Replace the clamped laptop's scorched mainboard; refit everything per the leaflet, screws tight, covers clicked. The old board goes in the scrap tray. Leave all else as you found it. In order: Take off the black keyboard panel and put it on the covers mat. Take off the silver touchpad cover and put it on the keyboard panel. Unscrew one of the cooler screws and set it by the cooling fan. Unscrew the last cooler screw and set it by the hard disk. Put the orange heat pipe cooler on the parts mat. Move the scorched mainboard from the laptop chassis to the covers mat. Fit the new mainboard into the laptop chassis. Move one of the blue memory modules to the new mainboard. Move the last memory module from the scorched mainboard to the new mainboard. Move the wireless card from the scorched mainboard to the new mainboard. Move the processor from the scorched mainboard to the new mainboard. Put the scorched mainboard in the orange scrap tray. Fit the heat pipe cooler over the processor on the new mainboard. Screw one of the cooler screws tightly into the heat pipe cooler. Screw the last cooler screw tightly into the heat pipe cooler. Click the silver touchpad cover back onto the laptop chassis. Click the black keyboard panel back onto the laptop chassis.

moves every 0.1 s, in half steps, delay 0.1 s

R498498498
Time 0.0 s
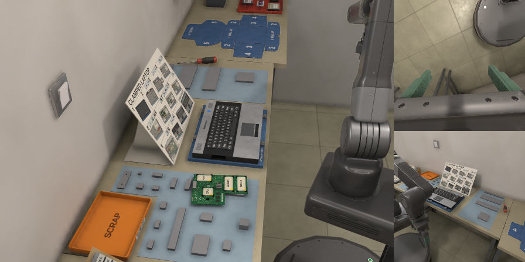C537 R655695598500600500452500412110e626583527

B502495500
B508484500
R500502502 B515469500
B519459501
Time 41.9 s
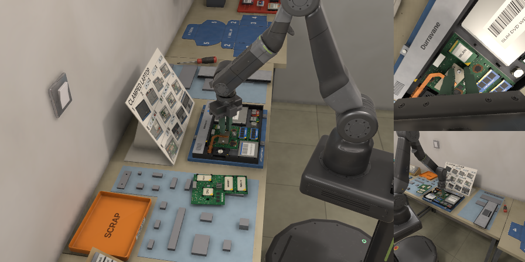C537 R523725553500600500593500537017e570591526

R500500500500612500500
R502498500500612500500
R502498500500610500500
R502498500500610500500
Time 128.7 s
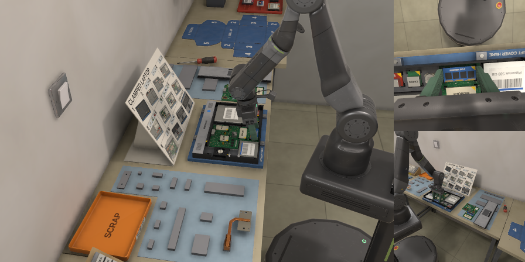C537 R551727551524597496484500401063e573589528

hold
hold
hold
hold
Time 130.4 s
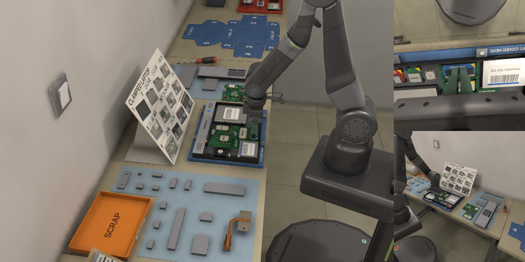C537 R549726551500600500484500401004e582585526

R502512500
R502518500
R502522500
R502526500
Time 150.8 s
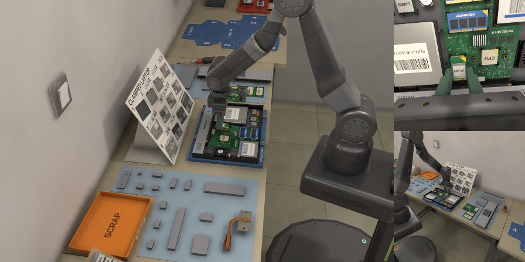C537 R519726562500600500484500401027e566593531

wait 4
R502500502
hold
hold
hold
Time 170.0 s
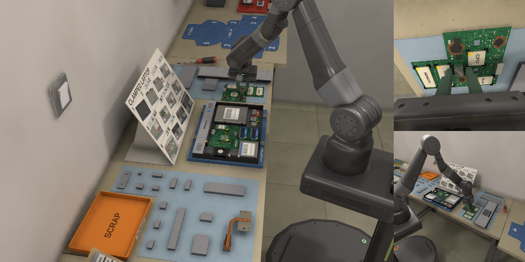C537 R545731631504597524401500517026e572603566

hold
R502498498500500500474
hold
hold
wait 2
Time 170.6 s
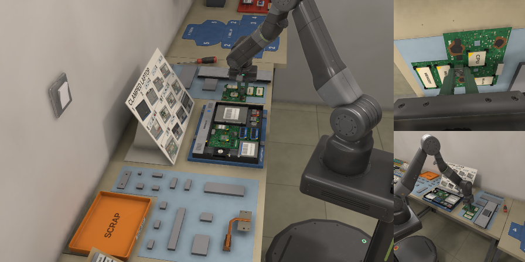C537 R546731631504597524401500517016e572603566

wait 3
R500482498
R498464496
R494440480502496500500
R490428460500490500500
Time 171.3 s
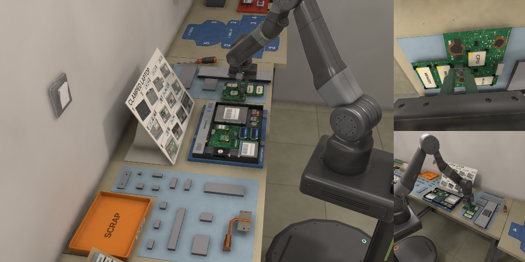C537 R545728631504597524401500517016e573602564

R480444428500486500500
R472474404500482500500
R468492392500478500500
R468496392500478500500
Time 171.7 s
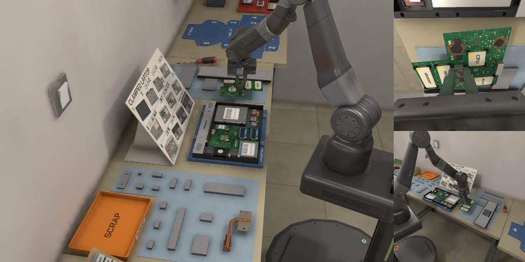C537 R541717617502597525400500507016e577593552

R468498392500478500500
R468500392500478500500
R470500390498478500500
R470498390498480500500
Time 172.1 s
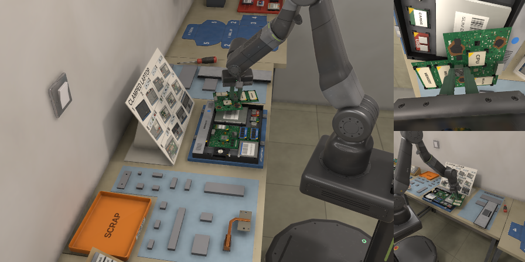C537 R534717594498597525400501490016e578589539

R470498392498480502500
R468498392500478502500
R468498392500478500500
R468500390498478500500
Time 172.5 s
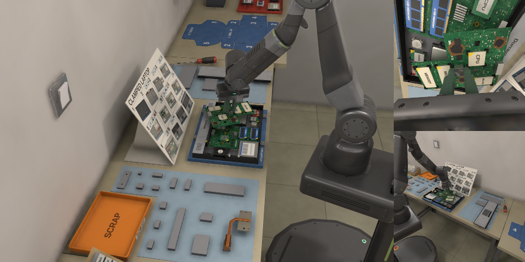C537 R527717570494597524403500475016e578587527

R468500392498478500500
R468498392498478500500
R468498392498478500500
R468498392500478502500
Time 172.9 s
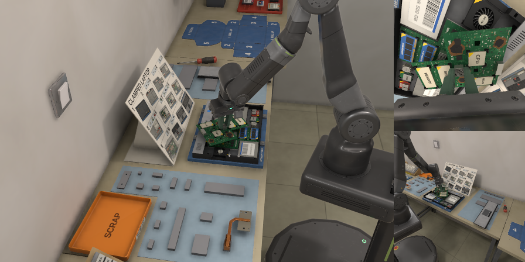C537 R520717547491597523409501459016e578586517

R468500392500478502500
R468500390498480500500
R466500390498480500500
R466498392498478500500
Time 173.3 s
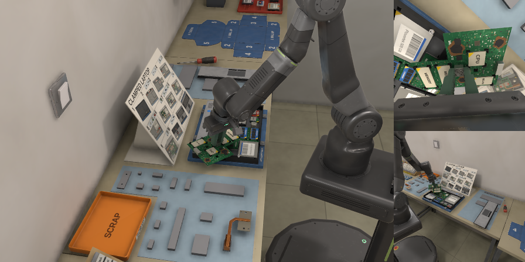C537 R513717520486597521417500444016e576588504

R464498394498478500500
R460498394500478500500
R452500398500476500500
R444498404498476500500
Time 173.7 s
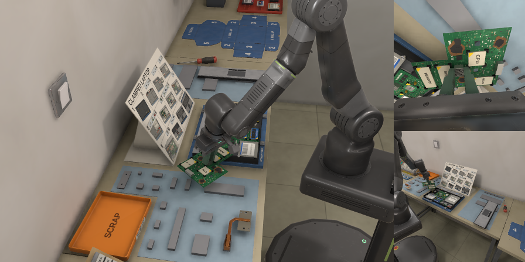C537 R506717500484597519426501432016e574590496

R434498412498476502500
R424498418498476502500
R416498426500476500500
R410498436500478500500
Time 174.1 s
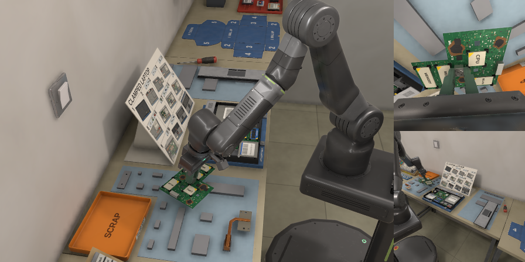C537 R492717480480597515440500420016e567596487

R406498444500478502500
R402498452498478502500
R400498456498478500500
R398498458500478500500
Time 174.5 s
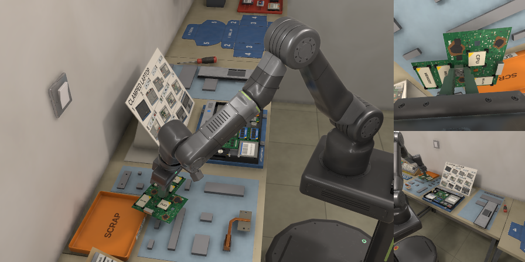C537 R471717467478597512454500411016e556606481

R398498456500478502500
R400500456500478502500
R406508460500480502500
R416518464498484502500
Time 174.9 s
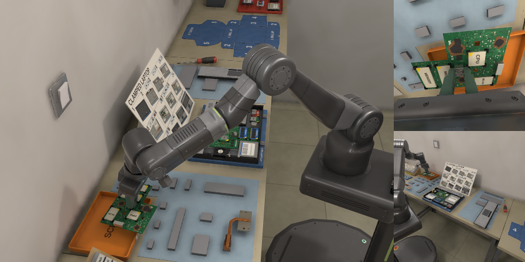C537 R449718457477597508470501405016e543622476

R444526476498488502500
R474526490
R492514498
hold
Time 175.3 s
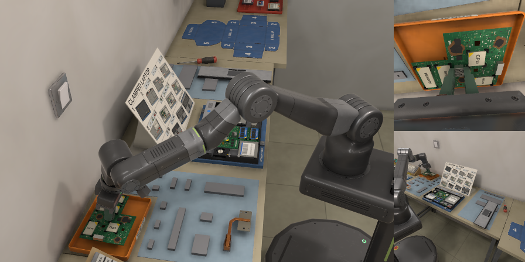C537 R436724452477597506478500402016e534638472

R502498500
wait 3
R504496502
R506496504
hold
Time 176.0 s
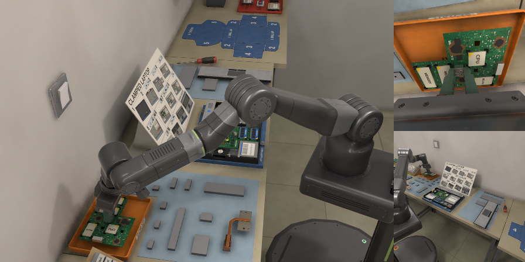C537 R435724452476597505478500402016e534638472

hold
hold
R502504500
R504512500
R504518500
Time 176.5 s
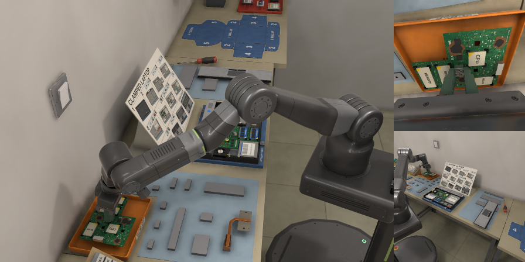C537 R436725452476597505478500402016e534638472

R504518500
R504520500
R504516500
R504508500
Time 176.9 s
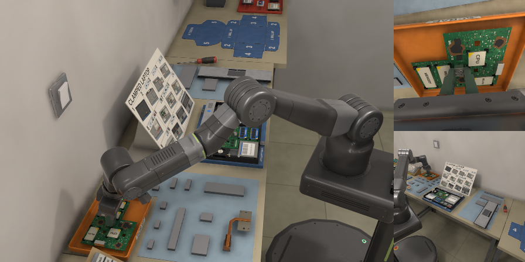C537 R436729452476597505478500402016e533640472

hold
hold
R502498500
R502498500500500500510
R502498500500500500506
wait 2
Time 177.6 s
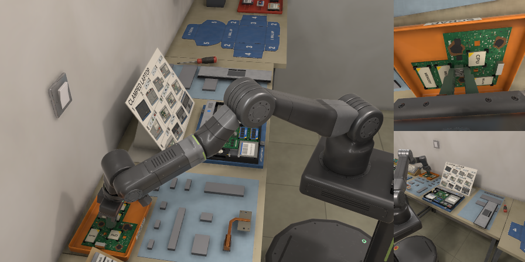C537 R436731452476597505478500402016e533640472

hold
R504496502
hold
hold
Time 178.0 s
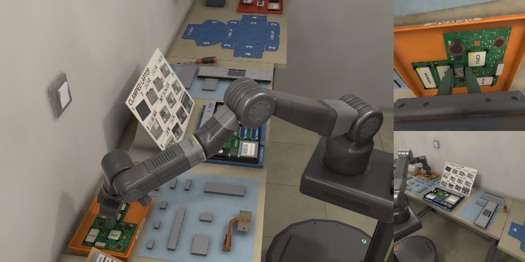C537 R436731452476597506478500402022e533640472

hold
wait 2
R504482500500498500500
R510466500500496500500
R536460498500484498500
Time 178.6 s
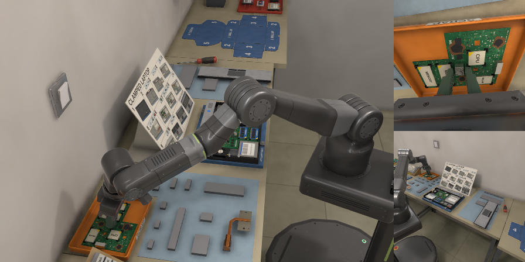C537 R436728452476597505479500402022e534639472

R566464494500468496520
R592474490498456494500
R608488490500450492500
R614496490502446490500
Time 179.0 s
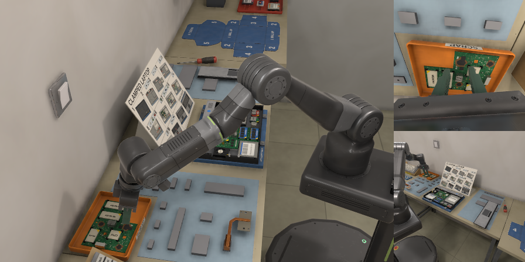C537 R452722450479598499504500400042e542625474

R616498490502444490500
R616498490502444492500
R616498490502446492500
R614498492504446492500
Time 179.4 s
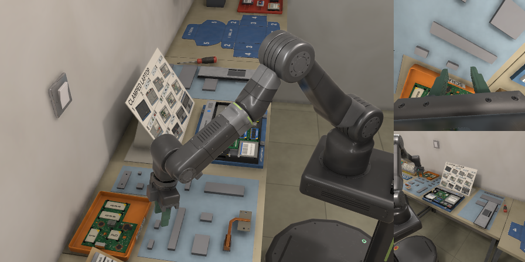C537 R476722448486599494545500411042e554611475

R614498492506446492500
R614498492506446492500
R614498494506444492500
R614498494508444494500
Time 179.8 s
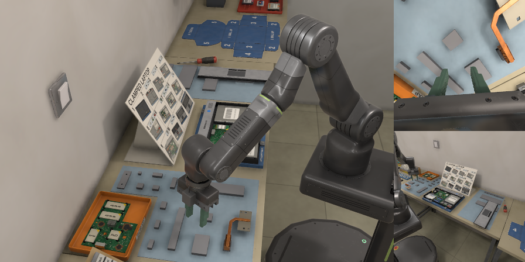C537 R501722446494600494577500436042e566601476

R612500494508446496500
R604502496508450496500
R590504496506456496500
R566508498504468496500
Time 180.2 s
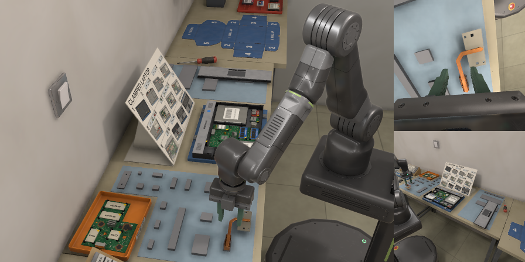C537 R526723445499600499597501474042e580594475

R542510500502480498500
R520508500
R506502500500498500500
hold
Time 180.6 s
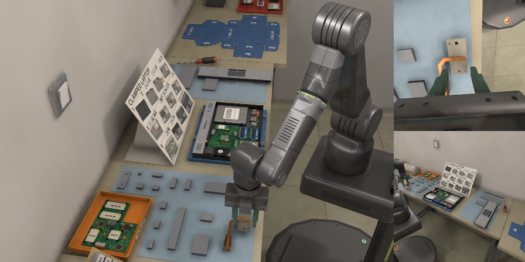C537 R532724445500600500599500483042e582593474

hold
hold
R500500502
R498502502
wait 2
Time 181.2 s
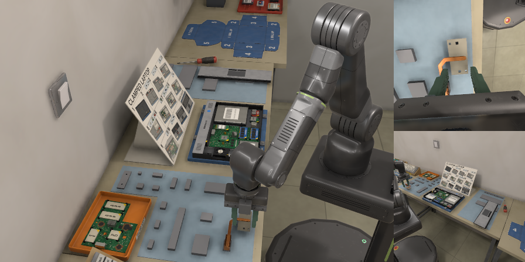C537 R531725445500600500599500483042e582594474

hold
R500506502
R500514502
R502518502
R502516502
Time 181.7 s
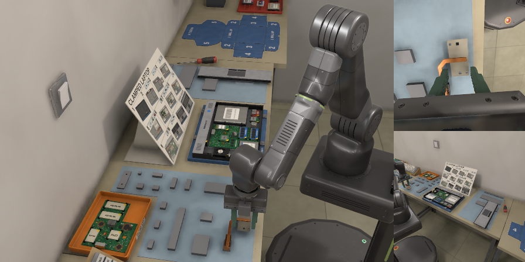C537 R531727445500600500599500483042e581594473

R500508502500500500500
R500502502
hold
R502500500500500500460
R502498500500500500460
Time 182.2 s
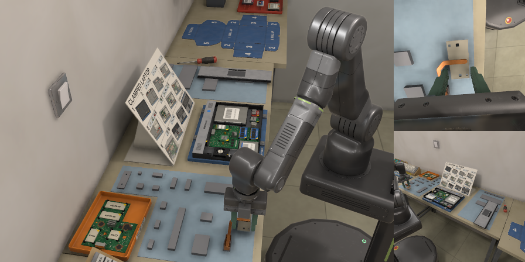C537 R531729445500600500599500483042e580595472

R500498502500500500460
hold
hold
R500500500500500500490
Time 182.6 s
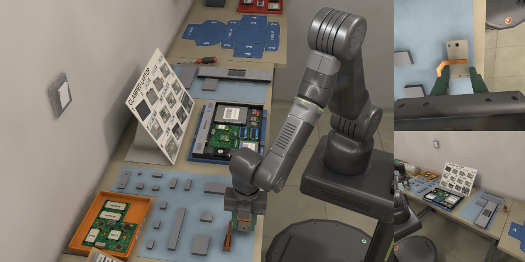C537 R531729445500600500599500483035e579595471

R502500500500500500490
R502500500500500500490
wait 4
R500484502
R500466506
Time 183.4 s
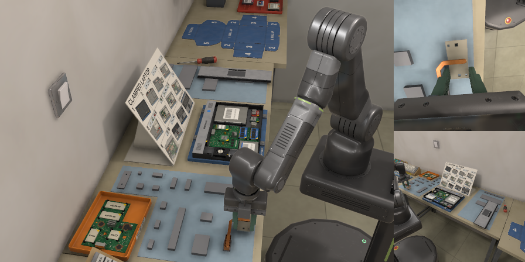C537 R531729445500600500599500483035e580596471

R498450530
R496444556
R492460582
R490482600
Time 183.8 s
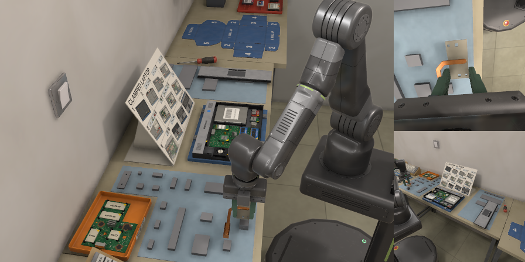C537 R531719451500600500599500483035e584590479

R490496608
R490500610
R490500610
R490500610
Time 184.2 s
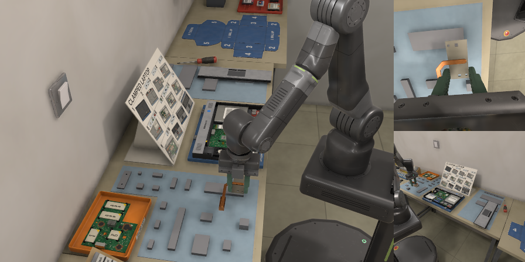C537 R528717473501600500599499483035e584587490

R488498610
R490498610
R490498610
R490500610
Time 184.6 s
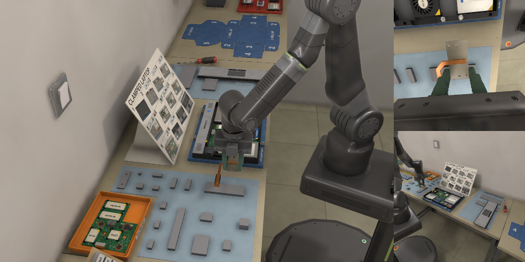C537 R526717496500600500599499483035e582585500

R490500610
R490500610
R488500610
R488504606
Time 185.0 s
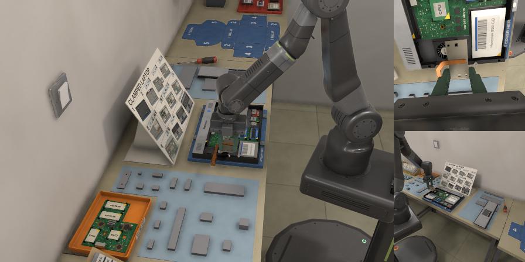C537 R523717520500600500599500483035e579586510

R492516588
R494528564
R496530534
R500524510
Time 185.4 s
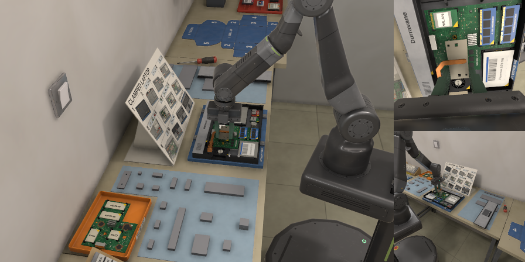C537 R521721539500600500599500483035e573588519

R502512500
hold
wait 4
R502498498
hold
